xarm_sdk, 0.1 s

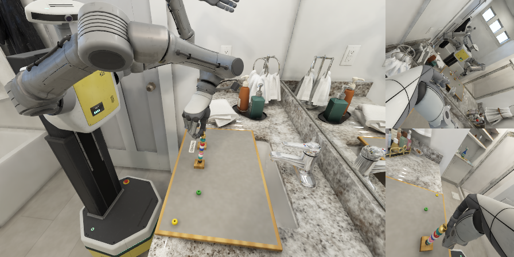R 598 -120 147, -1 -3 -100, -37 -93 3, 0, tips 19 45 121, 20 57 122, 7 48 68, -11 47 61. L 609 230 551, 50 -85 -19, -77 -53 35, 104, tips 9 10 133, 25 -112 135, 7 -113 135, -11 -113 131. Base. Camera 717 -609 512, -23 80 -55, 97 26 -2
right.set_servo_cartesian([597.9, -119.8, 147.0, 178.2, -0.2, -21.7])
right.set_gripper_position(0)
right.move_thumb(18.8, 44.6, 121.2)
right.move_index(19.6, 57.3, 122.1)
right.move_middle(7.2, 48.5, 67.9)
right.move_ring(-11.2, 46.6, 60.7)
left.set_servo_cartesian([608.8, 230.1, 551.2, 118.8, -66.3, 3.7])
left.set_gripper_position(850)
left.move_thumb(8.8, 9.9, 133.1)
left.move_index(24.9, -112.5, 134.8)
left.move_middle(6.5, -112.5, 135.3)
left.move_ring(-11.4, -113.3, 131.3)
base.move(0.0, 0.0, 0.0)

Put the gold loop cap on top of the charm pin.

right.set_servo_cartesian([600.0, -118.6, 146.3, 178.6, -0.1, -48.2])
right.move_thumb(18.7, 49.1, 120.1)
right.move_index(20.6, 53.3, 121.1)
right.move_middle(7.2, 48.5, 68.6)
right.move_ring(-11.2, 46.6, 59.7)
left.set_servo_cartesian([608.8, 230.3, 551.3, 118.9, -66.4, 3.5])
